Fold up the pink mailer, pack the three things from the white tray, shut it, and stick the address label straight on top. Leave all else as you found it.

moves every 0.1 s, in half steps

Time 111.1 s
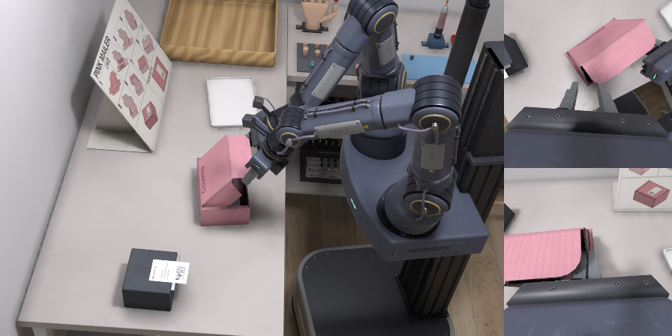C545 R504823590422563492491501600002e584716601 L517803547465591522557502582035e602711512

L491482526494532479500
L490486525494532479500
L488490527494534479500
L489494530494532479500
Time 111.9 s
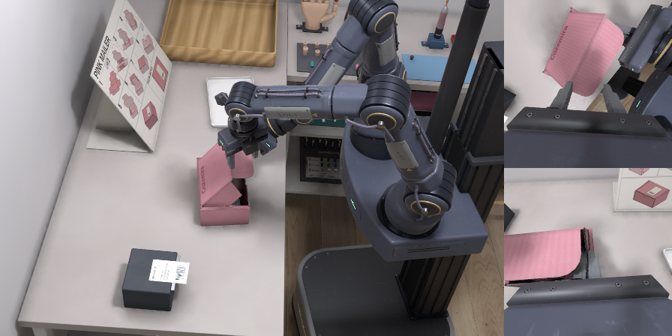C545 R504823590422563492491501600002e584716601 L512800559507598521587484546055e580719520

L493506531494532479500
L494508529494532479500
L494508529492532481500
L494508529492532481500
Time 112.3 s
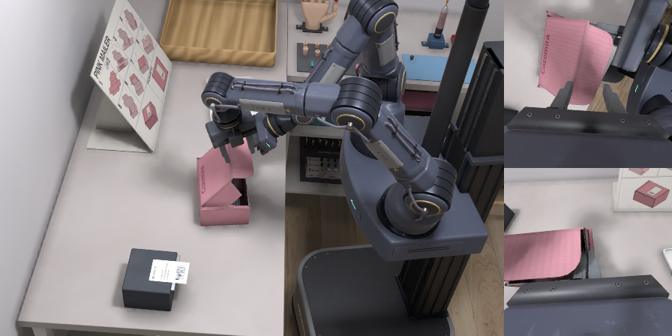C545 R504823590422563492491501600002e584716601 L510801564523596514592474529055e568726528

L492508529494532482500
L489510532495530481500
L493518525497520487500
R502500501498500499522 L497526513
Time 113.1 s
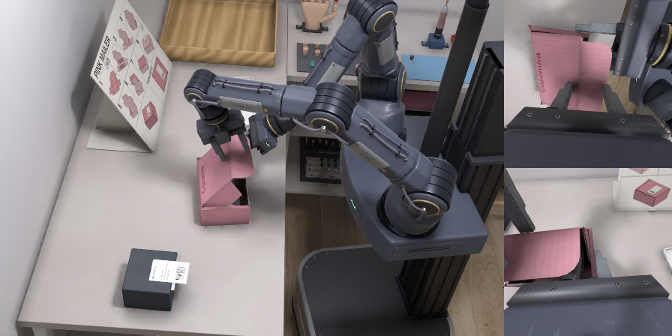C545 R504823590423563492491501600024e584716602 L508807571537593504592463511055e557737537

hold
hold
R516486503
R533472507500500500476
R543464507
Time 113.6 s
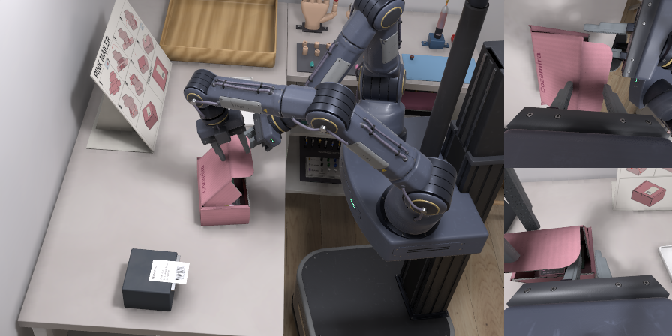C545 R507821591423563492491501600024e588714604 L508807571537593504592463511055e557737537

R542466506
R530478520493498496500
R515496538480498489500
R498512547471496484500
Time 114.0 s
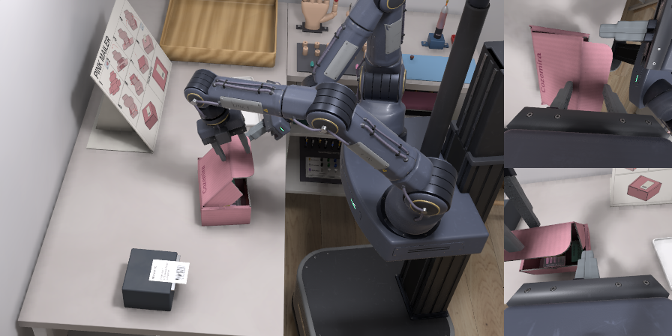C545 R513817596426566485490511599000e592709616 L508807571537593504592463511055e557737537

R484522539470496486500e428504619
R472528521470496486500e428516585
R464532499471494484500e423526566
R460534483470494483500e418536565
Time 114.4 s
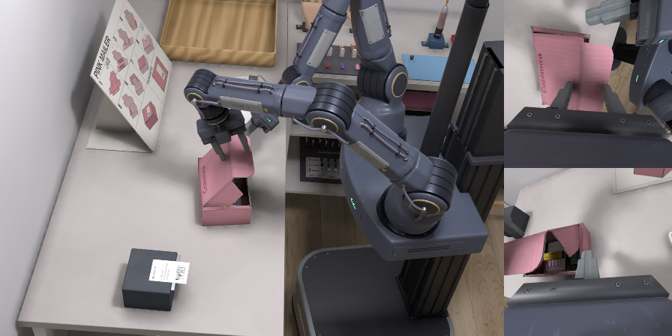C545 R508822600433569471489530595000e577712636 L508807571536593504592463511055e557737537

R462532471469496485500e422542560
R475530474476496488500
R489528486
R499526494
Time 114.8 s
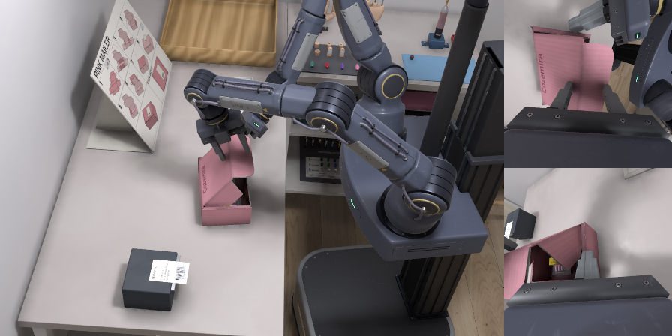C545 R502829595440568458490545589000e564719644 L508807571537593504592463511055e557737537

R503524500500500500500
R503518503
R503518503
hold
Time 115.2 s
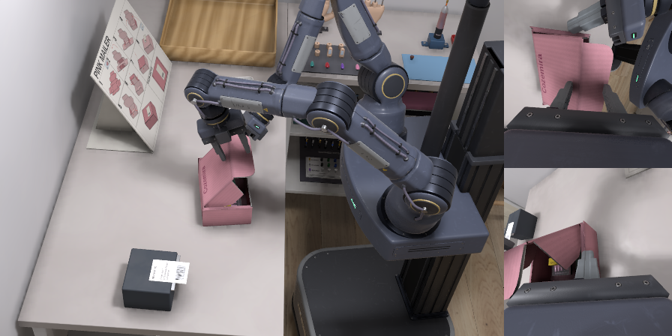C545 R502830595439566457489547588000e562721644 L508807571536593504592463511055e557737537

hold
R503518503 L508502496499500504503
R503520503 L515506494498500509500
L519510495499500514500
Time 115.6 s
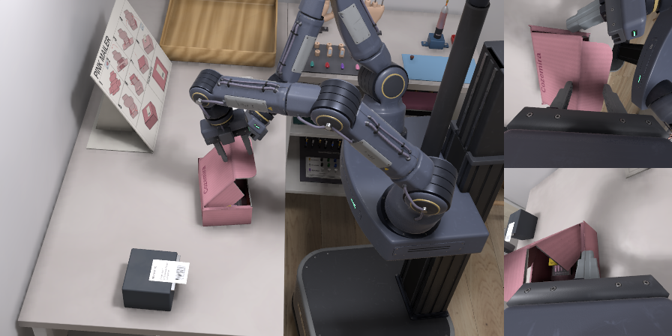C545 R502830595439566457489547588000e561721644 L510808570532595504594467511057e559735536

L517512498498500519504
L516514500498500522500
L514516501497500523500
L513518500497500526500
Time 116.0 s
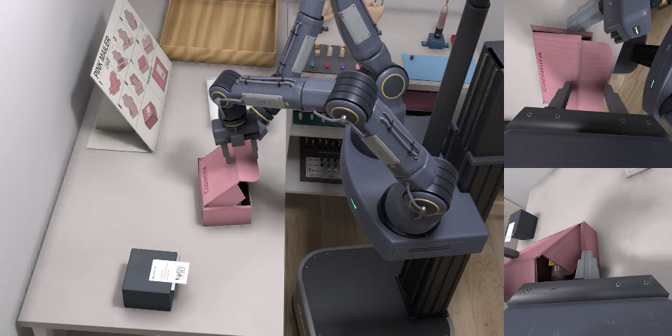C545 R502830595439566456489547587000e561721644 L512811571517599502598483511059e566728534

L511518499498500527500
R503520503 L510518500497500529500
L508518499496500530497
L503520500496500530500
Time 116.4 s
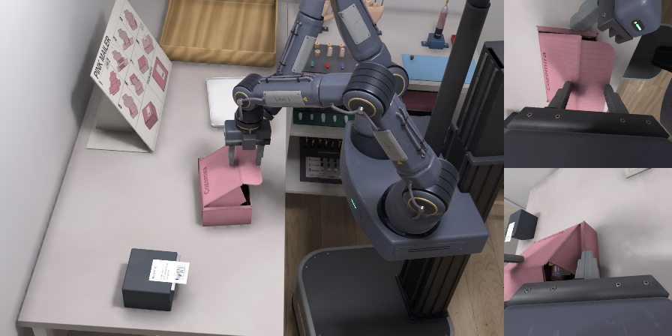C545 R502830595439566456489547587000e561721644 L514815571495600499599505511059e574721533

L498522499496500533500
L494520498495500535491
L491518498495500537480
L487516497496500536500
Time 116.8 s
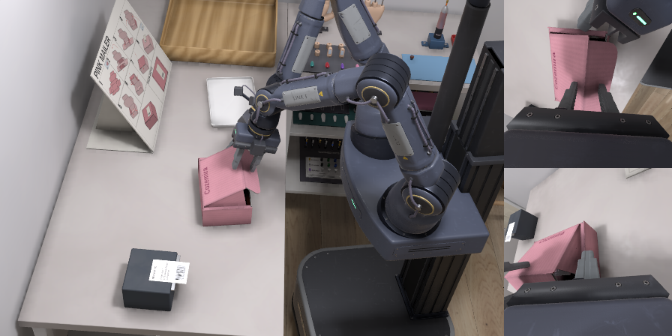C545 R502830595439566457489547587000e561721644 L513818570474596496596526511038e580717535

L484516497496500536500
L477512497497500532500
L476508498497500526500
L481504498
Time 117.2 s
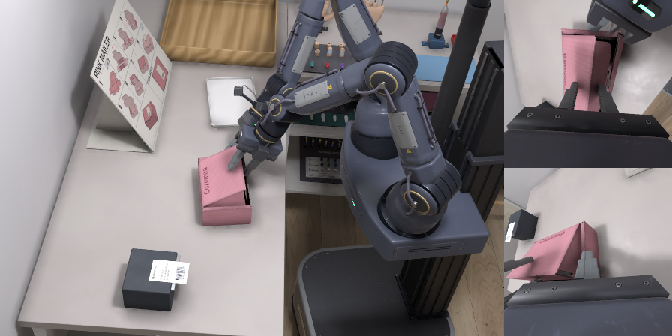C545 R502830595439566457489547588000e561721644 L509821570452588494587548510037e585715543

L488504498499500507500
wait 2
L496500499
hold
L496502499
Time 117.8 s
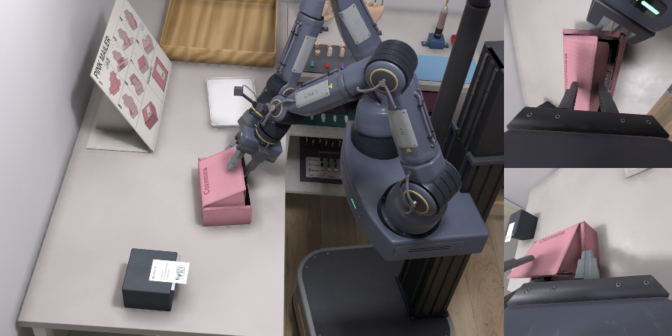C545 R502830595439566457489547587000e561721644 L509821570451587495586549510037e585715545

L496508499499500504500
L497514500498500506497
L502518501499500502500
L506516502501500493495
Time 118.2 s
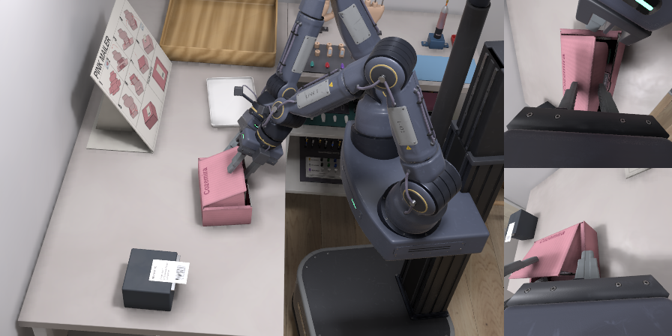C545 R502830595439566457489547587000e561721644 L509823570449586494586551509033e586716548

L509516502501500486500
L512516502502500478511
L519514502503500471500
L524510502505500465517
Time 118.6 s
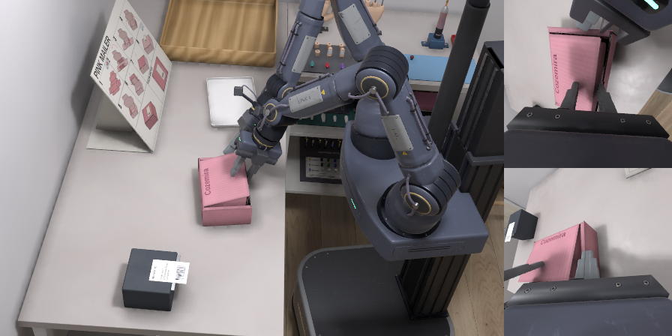C545 R502830595439566456489547587000e561721644 L512826571463593495592537510033e581717542

L527510502505500463500
L524510502505500463500
L520512504504500464500
L519514502504500464500
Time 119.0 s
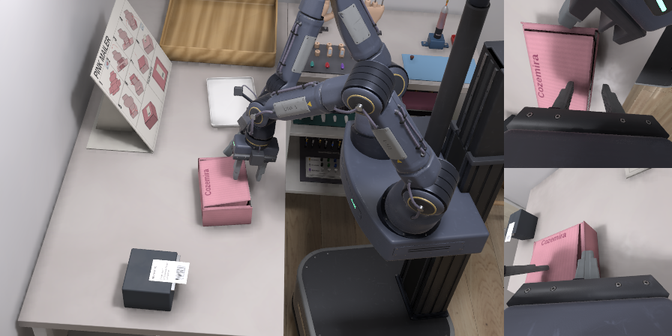C545 R502830595439566456489547587000e561721644 L516828571485599498598516511051e573721535

L514518501503500471500
L509520502504500480500
L504516501502500488500
L503506500
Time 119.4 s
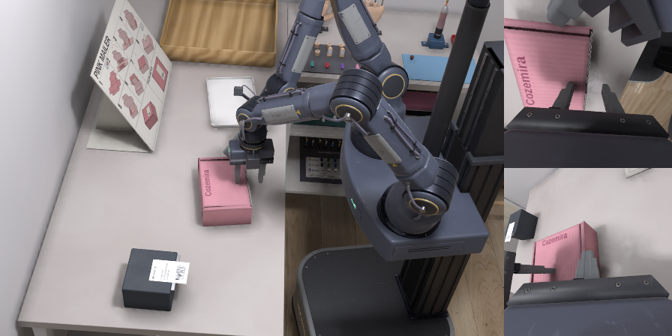C545 R502830595439566456489547587000e561721644 L517831571499600500599501511051e568726533

L503502500
hold
R503518503 L503500500
R503504503 L503486500
R505488504507500495522 L505468497500500500474
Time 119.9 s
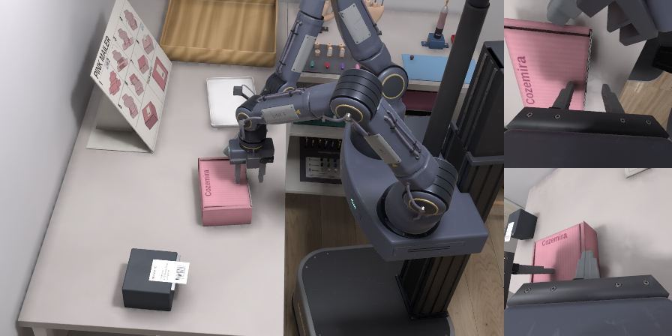C545 R502830595440567457489546588000e562721645 L517830571500600500599500511050e568726533

R509468505510494490500 L516444480500502510500
R515448507517488486500 L526430459499502520500
R516448508522484482500 L515438437500504531500
R512456507526482480500 L495456421499504536500
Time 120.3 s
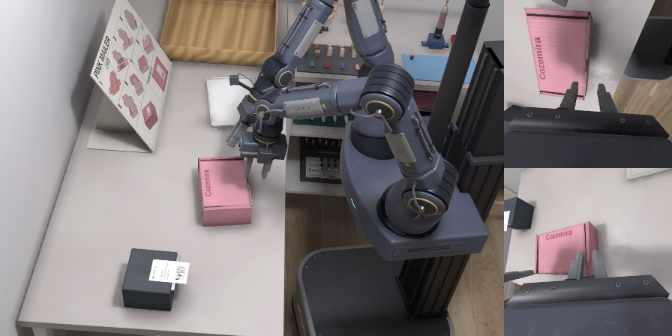C545 R504822596449576460486538591015e572716649 L520818564487599500599513510035e581717526

R502466504526480477500 L476480413500504538500
R496466502527480476500 L464492411498504540500
R487472497527480476500 L460500413498506540500
R481480492527478476500 L457500413498506540500
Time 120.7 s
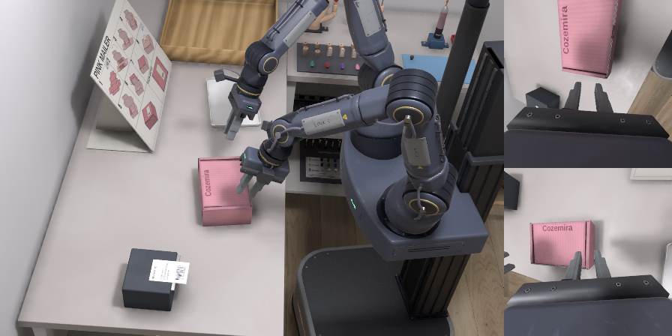C545 R502814596469591472477521595022e573716651 L513816544457590500590543505025e592713518

R473490488527478476500 L455502409500504541500
R472496490525480479500 L459502417500504538500
R476500491521484484500 L469500433500504531500
R484500495516488487500 L478500451499504523500
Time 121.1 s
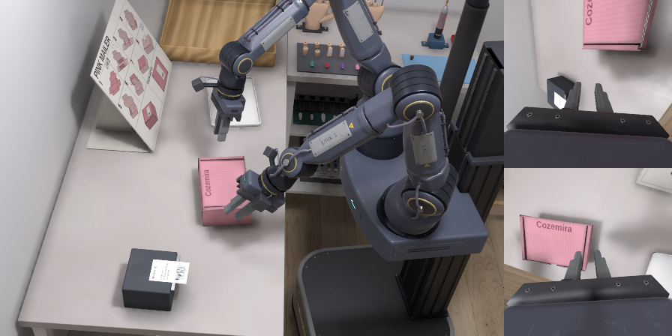C545 R496814594485598485466510594022e563720644 L505817528437578502578563503025e594712520

R488500495514490489500 L482498459499502520500e477500595
R485498496512490489500 L480494461499502520500e471508577
R481500492517488486500 L473496442498502527500e452522559
R476498491521484484500 L464500424499504536500
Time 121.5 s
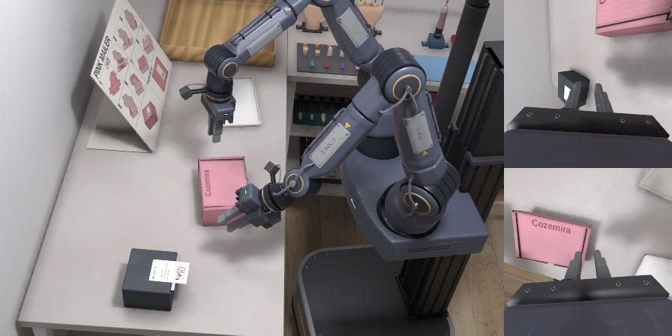C545 R493813593494600493461504592022e556724638 L501816520427569503569573502025e588713536

R481500492516488487500 L460504413498504540500
L461508411500504541500
L465518420500504541500
L470530429500506541500
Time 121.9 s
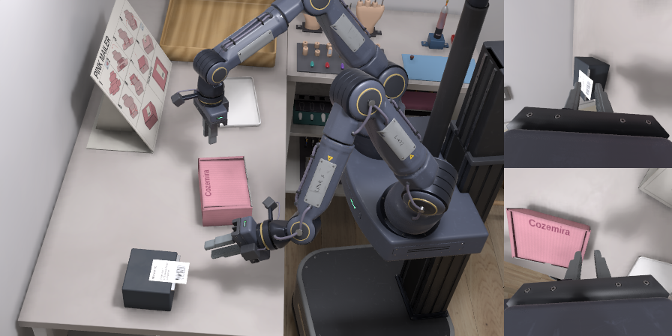C545 R491813592500600500456500590022e552728634 L492820501410543505543590499025e569725534

L476538441499504533500
L485536459499502520500
L492522478
hold
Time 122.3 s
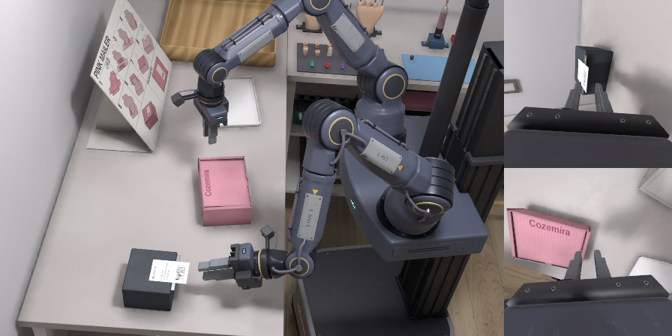C545 R491813592500600500456500590022e552727634 L489826493405531506531595498025e556739526

L500498500502500501500
hold
L502498501
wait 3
L502496501
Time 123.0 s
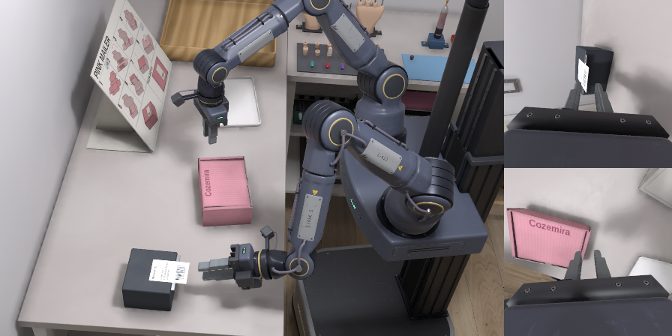C545 R491813592500600500456500590022e552728634 L489826493405531507531595498025e556739525

hold
hold
hold
L471504504
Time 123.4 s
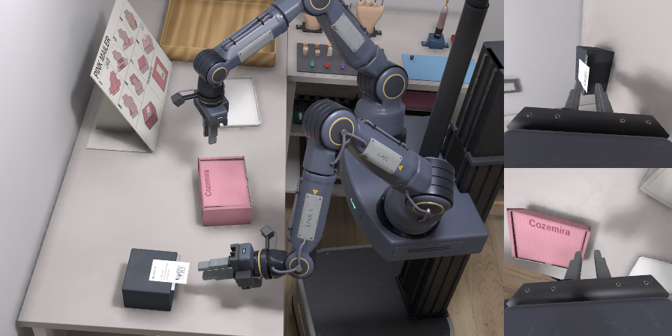C545 R491813592500600500456500590022e552728634 L489826493405531507531595498025e556739525

L444506506500502500500
L441508509e480526515
R502498501 L461504504500500500476
L479500504
